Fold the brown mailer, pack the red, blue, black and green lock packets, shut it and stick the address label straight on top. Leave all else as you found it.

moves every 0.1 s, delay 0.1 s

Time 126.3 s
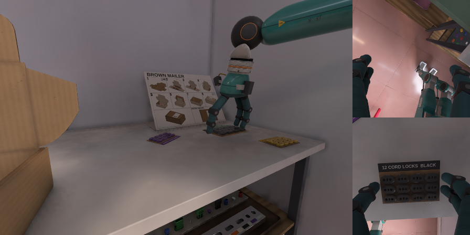C510 R536521353492598520588498548103t500437646i512558647m488558646e609456310 L378507212494600504552500585126t500575645i512426647m488426647e402436138

R457494460500502500500
R457494460
R457493460500501500500
R457494459
R457494460500502500500e445513524
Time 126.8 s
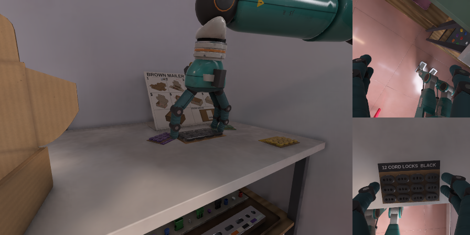C510 R511518331492598520589498545103t500438646i512558647m488558646e593465323 L378507212494600504552500585126t500575645i512426647m488426647e402436138

R457493460
R458494460
R457495461499501500500e434495510
R456494462500502500500e434482505
R454495464500502500500e434480498
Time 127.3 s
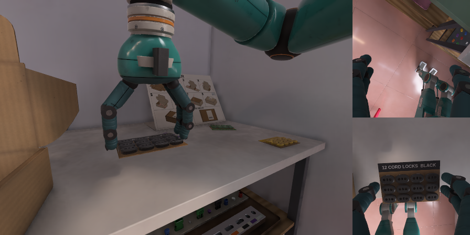C510 R487515309493598520590498543103t500438646i512558647m488558646e559469333 L378508212494600504552500585126t500575645i512426647m488426647e402436138

R452496467500502500500e435480491
R449498472e439482486
R446500476500501501500e443489482
R444500479500502501500e447496479
R443501481e449500475
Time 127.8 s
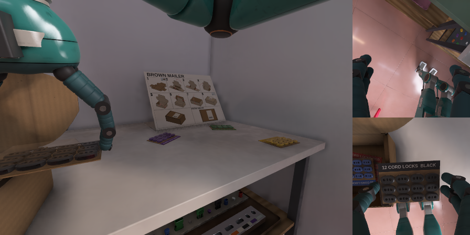C510 R458513292494598520592497540103t500437646i512558647m488558646e524459328 L378507212494600504552500585126t500575645i512426647m488426647e402436138

R443501482500501501500e451502471
R444501483500501501500
R451501485500501501500
R462499489
R480500494
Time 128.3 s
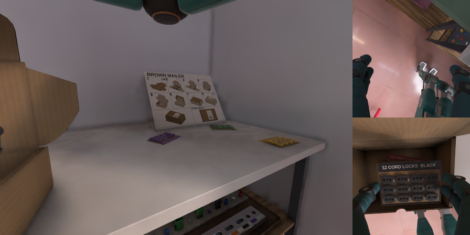C510 R430514283495598520593497537103t500437646i512558647m488558646e498459312 L378507212494600504552500585126t500575645i512426647m488426647e402436138

R494500499
hold
R500500501500500501500
R500502500
R499512501500501500500
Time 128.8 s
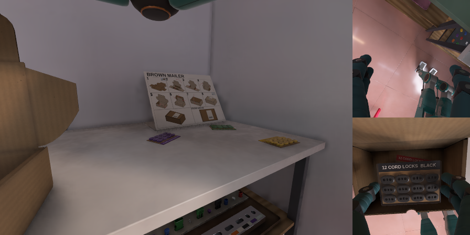C510 R426514282494598520593498538103t500437646i512558647m488558646e494459308 L378507212494600504552500585126t500575645i512426647m488426647e402436138

R499524502
R499530501
R500530500
R500524500
R500516500t500509501i500494501m500491501
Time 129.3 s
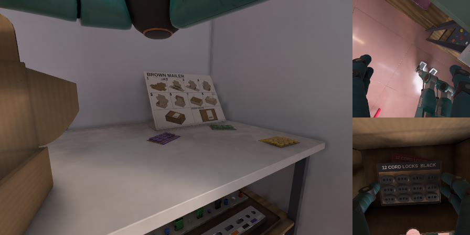C510 R426528283495598520593498537103t500437646i512558647m488558646e494466308 L378507212494600504552500585126t500575645i512426647m488426647e402436138

R500507500t500503500i500498500m500497500
R500502500t500499500i500501500m500501500
R500501500500500499500t500498500i500502500m500502500
Rt500497500i500504500m500503500
Rt500496500i500504500m500504500
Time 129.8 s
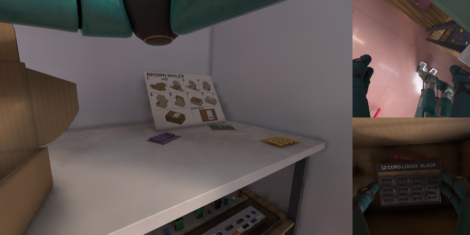C510 R426531283495598520593497537108t500435645i512560647m488560646e494468308 L378507212494600504552500585126t500575645i512426647m488426647e402436138

Ri500505500m500507500
Rt500499501i500504500
hold
Rm500500501
R500497500t500501500
R501480499
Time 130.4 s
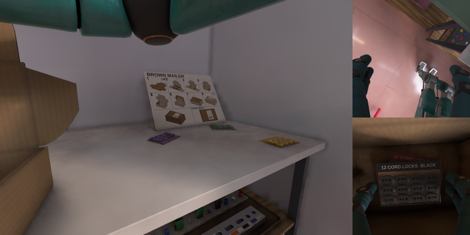C510 R426531283495598520593497537117t500432646i512566647m488567646e493468308 L378507212494600504552500585126t500575645i512426647m488426647e402436138

R504462498t500499500i500502500m500502500
R516458501500501500500m500502500
R531465507501502500500
R546480514501503500500
R556495518501503500500
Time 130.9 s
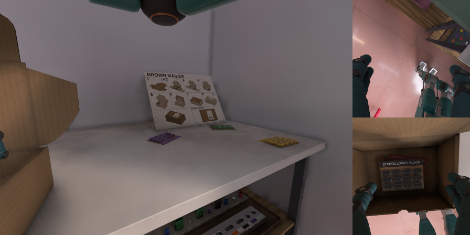C510 R433514284495598521593497535119t500431646i512568647m488568647e498459312 L378507212494600504552499585126t500575645i512426647m488426647e402436138

R560501519501504499500e546495530
R561502520501504499500e552486527
R559503523501504499500e554489523
R556503528500504499500e558496520
R551504535500504499500
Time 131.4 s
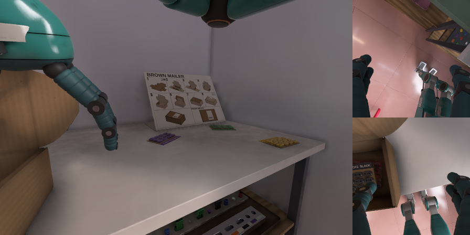C510 R464513294495597524596498529120t500431646i512568647m488568647e525455328 L378508212494600504552499585126t500575645i512426647m488426647e402437138

R545504541501504500500
R539505545501504500500
R535505549501504499500
R533505551501503499500
R533505552501503500500
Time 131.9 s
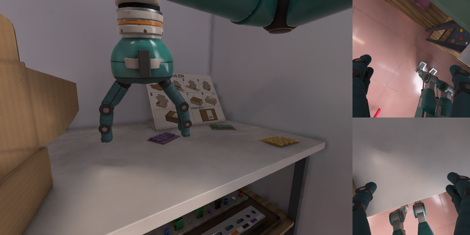C510 R489515318497597526598497522120t500431646i512568647m488568647e559456332 L378507212494600504552499585126t500575645i512426647m488426647e402436138

R533505551502504501500
R533505551502504500500
R532505552501504500500
R532505552501504500500
R533506551502503500500
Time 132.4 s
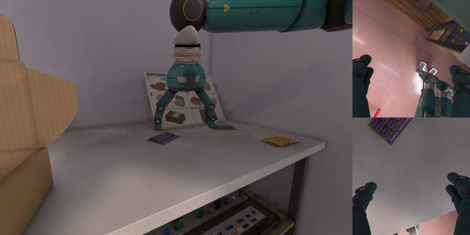C510 R508518347499596528599496515120t500431646i512568647m488568647e583456327 L378507212494600504552499585126t500575645i512426647m488426647e402436138

R533506552502503501500
R532505552502504501500
R532504552502504500500e508498495
R532505552502503500500
R533505553502504500500
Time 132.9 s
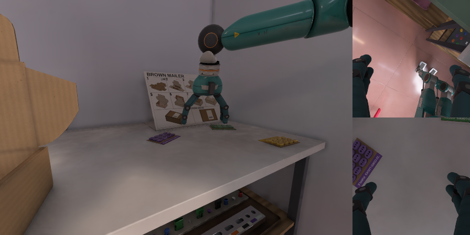C510 R527521375501595530600496508120t500431646i512568647m488568647e592457322 L378507212494600504552500585126t500575645i512426647m488426647e402436138

R533506552502504500500
R532505552502503501500
R532505553502503501500
R531504552502504500500
R526504545502503500500
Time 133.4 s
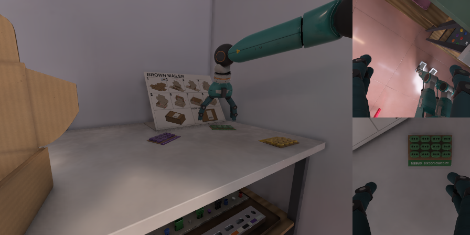C510 R546524404502595532600497502120t500431646i512568647m488568647e588461325 L378508212494600504552500585126t500575645i512426647m488426647e402436138

R520503535502502500500
R511501520
hold
hold
hold
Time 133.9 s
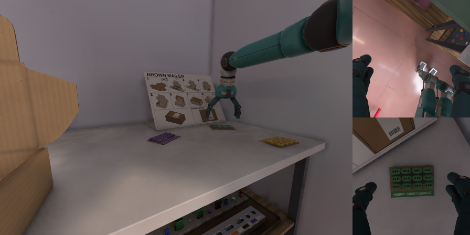C510 R556525419503594534600497498120t500431646i512568647m488568647e579466329 L378508212494600504552500585126t500575645i512426647m488426647e402436138

R502514502500501500500
R504527504
R503528503
R500521501t500505500i500496500m500496500
R499511500m500495500
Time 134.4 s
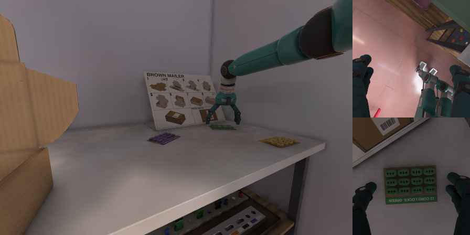C510 R557534420504594534600497497120t500431646i512568647m488568647e577470329 L378508212494600504552500585126t500575645i512426647m488426647e402436138

R500504500i500496500m500495500
Rt500502500i500496500m500496500
Rt500502500i500496500m500495500
Ri500496500m500495500
Rt500503500i500496500m500495500
Rt500503500i500496500m500494501
Rt500499500i500496500m500499501
Rt500501500i500499500m500498501
Rt500505501i500498501m500495501
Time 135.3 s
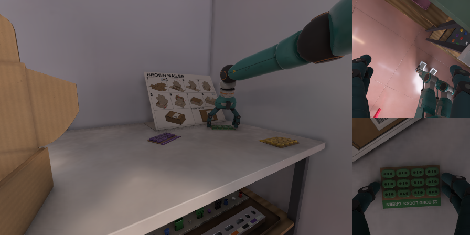C510 R557537420504594534600497497105t500437646i512557647m488560647e577471330 L378508212494600504552500585126t500575645i512426647m488426647e402436138

Rt500510501i500496501m500491501
R500498500t500511501i500493501m500489501
R498484497
R495470492t500510501i500492500m500489501
R487474478500499500500t500511501i500496500m500487501
R477487463500497500500i500499500m500486501e528481488
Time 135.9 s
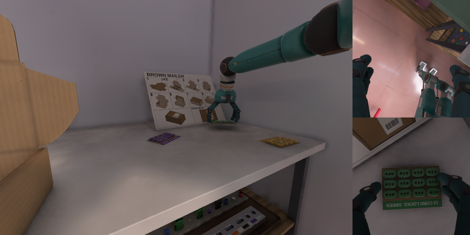C510 R555528417504594534600497498099t500440646i512552647m488560646e579467329 L378508212494600504552500585126t500575645i512426647m488426647e402436138

R472495453500497500500
R469495449499497500500
R468495448499497500500
R467494448499496501500
R467494448499496500500
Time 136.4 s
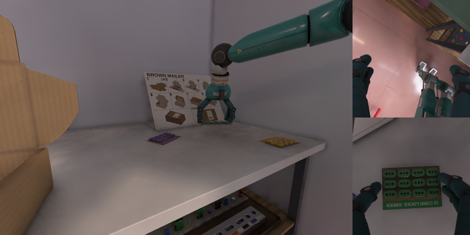C510 R538525392502594535600497504099t500440646i512552647m488560646e592460323 L378508212494600504552500585126t500575645i512426647m488426647e402436138

R467494448499496500500
R467494449499496500500
R468495449499497500500e492495504 Le500501500
R467494449500497500500
R467494449500496500500
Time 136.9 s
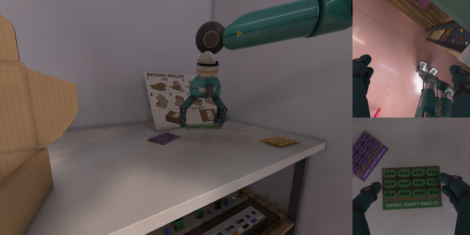C510 R520521364499594535599497511099t500440646i512552647m488560646e592457322 L378508212494600504552500585126t500575645i512426647m488426647e402436138

R468494450499496500500
R468494450499496500500
R468494450499496500500
R467494450500497500500e458499513
R467494450500497500500
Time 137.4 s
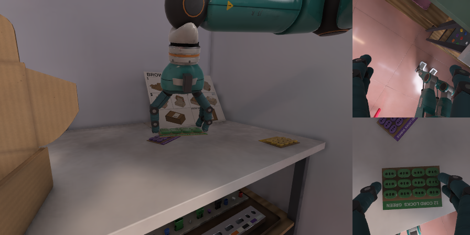C510 R501518336496594534598497518099t500440646i512552647m488560646e579458328 L378507212494600504552500585126t500575645i512426647m488426647e402437138

R468494450500496500500
R468494450500496500500
R467494451500497499500
R463495454500496499500e436495496
R458496458499496500500e437483488
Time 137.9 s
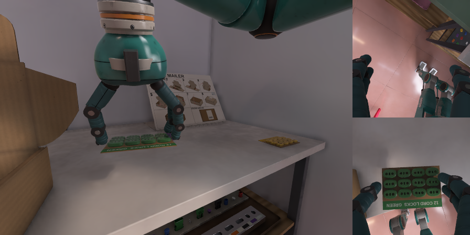C510 R482514308495594535597497524099t500440646i512552647m488560646e549458333 L378507212494600504552500585126t500575645i512426647m488426647e402437138

R453497465499497500500e439486483
R448499472500496500500e443496480
R444500478500496501500e448499477
R442500482500496501500
R442501484500496501500
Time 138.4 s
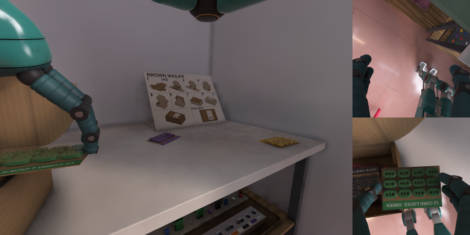C510 R454513291493594534595496531099t500440646i512552647m488560646e516453323 L378508212494600504552500585126t500575645i512426647m488426647e402437138

R441501484500496501500
R447501487500497501500
R457501490500497501500
R473500494
R489500498
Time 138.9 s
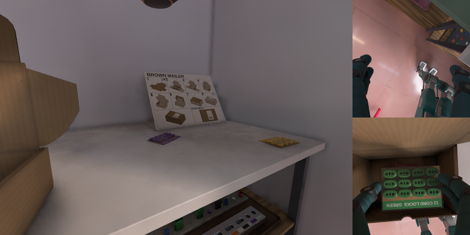C510 R427514284491594533593496536099t500440646i512552647m488560646e494455308 L378508212494600504552500585126t500575645i512426647m488426647e402437138

hold
R501500501
hold
hold
R499517502
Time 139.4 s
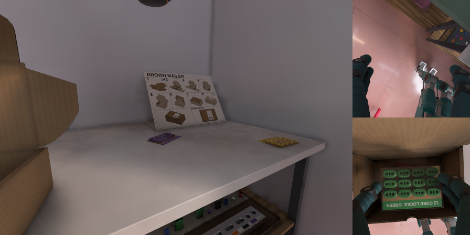C510 R425514284490594533593497537099t500440646i512552647m488560646e493455306 L378508212494600504552500585126t500575645i512426647m488426647e402437138

R499534503500499500500
R499534502
R499523501500500500500t500508501m500489501
R500512500t500503501m500496501
Rt500499500i500501500m500501500
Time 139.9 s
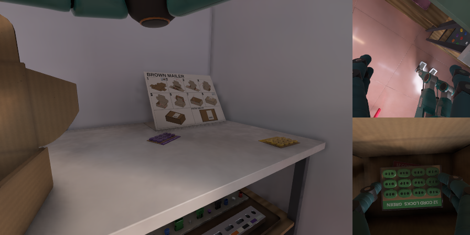C510 R425527285490594533593497537099t500440646i512552647m488561646e492462306 L378508212494600504552500585126t500575645i512426647m488426647e402437138

Rt500498500i500502500m500502500
Rt500497500i500504500m500503500
Rt500496500i500505501m500504500
Rt500494500i500514500m500506500
Ri500515499m500504500
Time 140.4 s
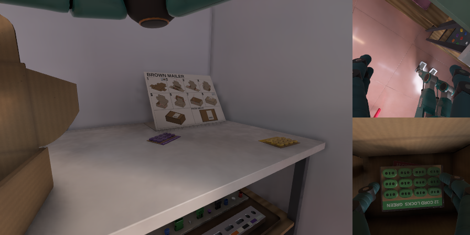C510 R425528285491594533593496537108t500436646i512556647m488566646e492463306 L378508212494600504552500585126t500575645i512426647m488426647e402437138

Rt500498500i500513499
Ri500508499
R500497500i500504499m500499501
R501480498i500497500m500497501
R504464498500499500500t500505499i500495500m500495500
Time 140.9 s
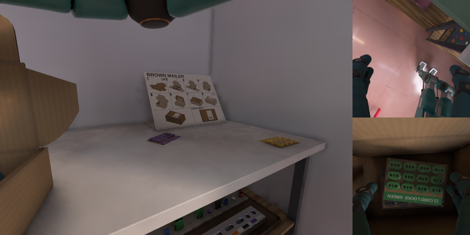C510 R425527285491594533593496537121t500433646i512572646m488569646e492463306 L378508212494600504552500585126t500575645i512426647m488426647e402437138

R521464502499493500500t500511500i500487501m500488500
R539474508498486499500i500487500m500489500
R552486514498482499500t500507500i500488500m500488500
R558497516497479499500t500504500i500488500m500488500
R560501516497478499500t500504500i500488500m500488500
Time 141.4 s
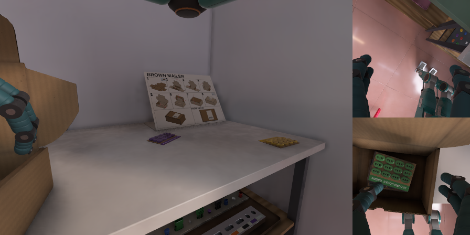C510 R443512288483594528582498557093t500444646i512555647m488553647e506454318 L378508212494600504552499585126t500575645i512426647m488426647e402437138

R559502518497478498500t500505500i500488500m500488500
R554498525497476498500t500507500i500488500m500488500
R548493533496474499500t500509500i500488500m500488500
R533487543497474500500t500509500i500488500m500488500e577498506
R516482551498475501500t500509500i500488500m500488500e561495499
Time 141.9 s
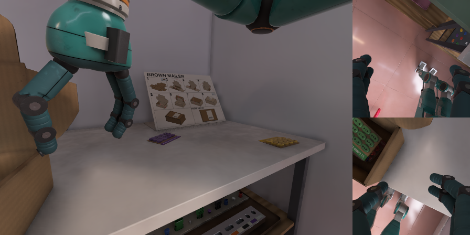C510 R472510302474596513549501587066t500453646i512537647m488535647e547456332 L378508212494600504552499585126t500575645i512426647m488426647e402437138

R504478555499476502500t500509500i500488500m500489500e540496496
R498477556500477503500t500511500i500495500m500495500e525500497
R496476557501478504500t500512500i500495500m500496500e513501498
R495476557501478505500t500512500e502502500
R495476557502478505500t500502499i500496499m500496499e494500501
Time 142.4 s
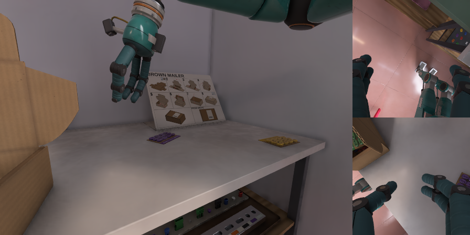C510 R474497333465594500507503600039t500469646i512525647m488524647e567454331 L378507212494600504552499585126t500575645i512426647m488426647e402437138

R496477557502478506500t500504499i500494499m500495499
R496476555503479506500i500499500m500499500
R496479553503480506500t500506499i500498500m500498500
R496479548503483506500t500501501i500502501m500503501
R497483540503486505500t500501500
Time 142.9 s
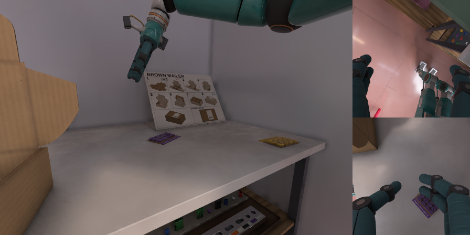C510 R472485362458590487468499595028t500475645i512521646m488520646e559455332 L378507212494600504552500585126t500575645i512426647m488426647e402437138

R498489525502491503500
Rt500501500i500501500m500501500
hold
hold
hold
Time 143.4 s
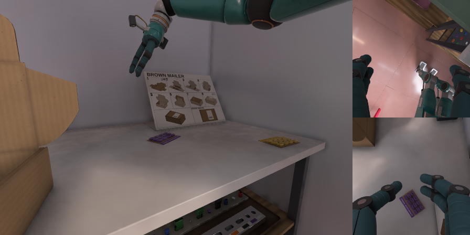C510 R471482371456588484458496591030t500476645i512523647m488523647e549453332 L378507212494600504552500585126t500575645i512426647m488426647e402437138

hold
B499501500
B497504499
B493509497
B489515495
B485520494
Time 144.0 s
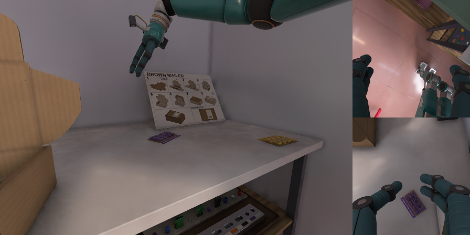C510 R471482371456588484459496591030t500476645i512523647m488523647e549453333 L378507212494600504552500585126t500575645i512426647m488426647e403436139

B481524492
B478528491
B476531490
B475533489
B474535489
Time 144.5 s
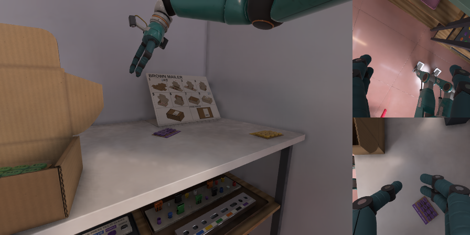C510 R471482371456588484459496591030t500476645i512523647m488523647e550453334 L378507212494600504552500585126t500575645i512426647m488426647e403437140

B473536489
B472537488
B473535488
B475533489
B477531490
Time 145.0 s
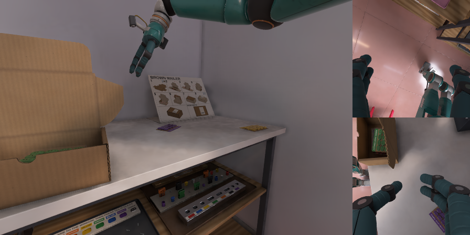C510 R471482371456588484459496591030t500476645i512523647m488523647e550453335 L378508212494600504552499585126t500575645i512426647m488426647e404437140

B479528491
B481524492
B484520494
B488516495
B493510497
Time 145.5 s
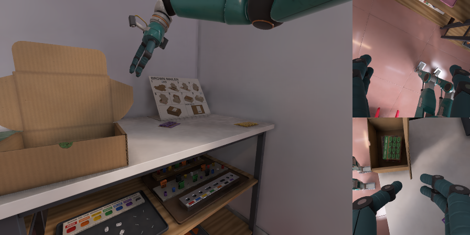C510 R471482371456588484459496591030t500476645i512523647m488523647e550453334 L378507212494600504552499585126t500575645i512426647m488426647e403437139

B497505498
hold
hold
hold
hold
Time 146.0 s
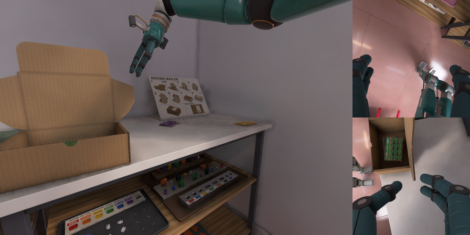C510 R471482371456588484459496591030t500476645i512523647m488523647e549453332 L378507212494600504552500585126t500575645i512426647m488426647e402437138

L503495518505495494500t500498500i500502500m500501500
L506489538509489488500t500489500i500510500m500510500
L506486551511486483500t500488500i500511500m500512500
L507485556512485481500t500489500i500510500m500511500
L508485557512485479500t500492499i500510499m500510499
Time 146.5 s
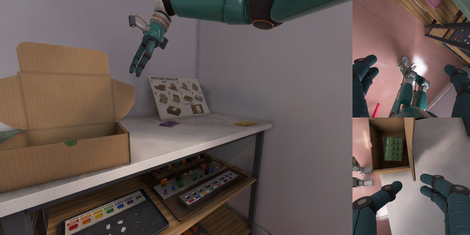C510 R471482371456588484459496591030t500476645i512523647m488523647e549453332 L381503229512598518535479591111t500564646i512436647m488437647e394438145

L509485557511485478500t500494500i500510500m500510500
L509485558510485478500t500495500i500511500m500511500
L509485558509486477500t500494500i500511500m500512500
L508485558508487476500t500493500i500511500m500511500
L508485557507488475500t500492500i500511500m500511500
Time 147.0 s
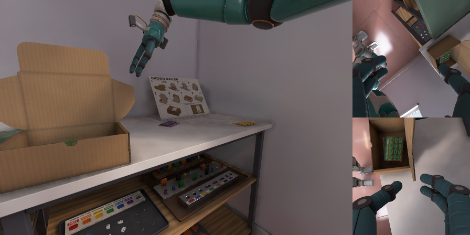C510 R471482371456588484459496591030t500476645i512523647m488523647e549453332 L387494262542580542495456590085t500555645i512452647m488453647e380442162

L509486558506489474500t500492500i500512500m500512500
L509486558505490474500t500491500i500512500m500512500
L509486558504491474500t500491500i500512500m500512500e488512543
L509485558504492473500t500491500i500512500m500511500
L509485558503493473500t500489500i500506500m500506500
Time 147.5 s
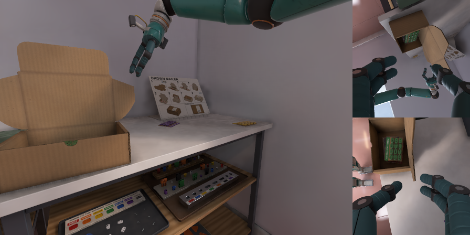C510 R471482371456588484459496591030t500476645i512523647m488523647e549453332 L392485295565549558456461581055t500542646i512469647m488470647e371449185

L509487558502495473500t500488500i500505500m500504500
L509487558502497472500t500488500
L509487557502497472500t500498499i500504499m500504499
L509488550502498476500t500492498i500508498m500509498
L507491538501499482500t500497499i500502499m500502499
